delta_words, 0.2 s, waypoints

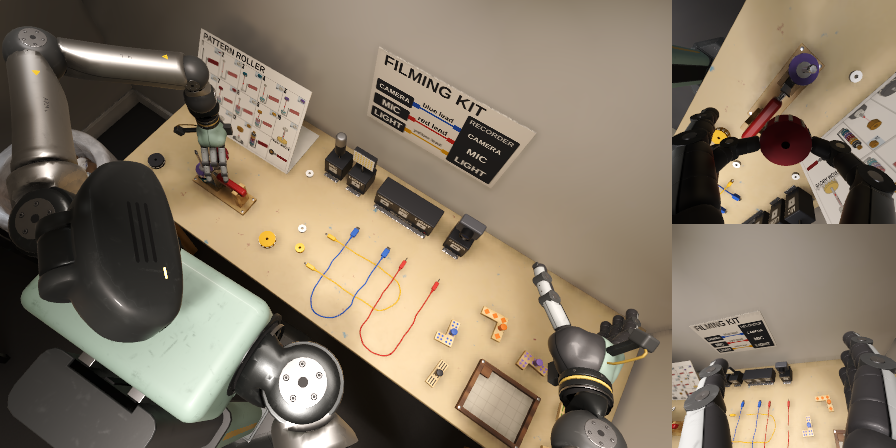R 406 617 146, 39 39 83, 85 20 -49, 126, tips 0 -75 145, 23 74 147, 0 74 147, -23 74 147. L -290 1037 655, 0 100 -8, -1 8 100, 49, tips 0 36 135, 23 -79 145, 0 -31 131, -23 -79 144. Base. Camera 1217, 4 92 39, 100 -4 0

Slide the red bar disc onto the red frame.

R right 0 tipaway 0 L left 28 up 11 away 2 cw 12 close 15t500494499i500500500m500507498r500500500 B500500500
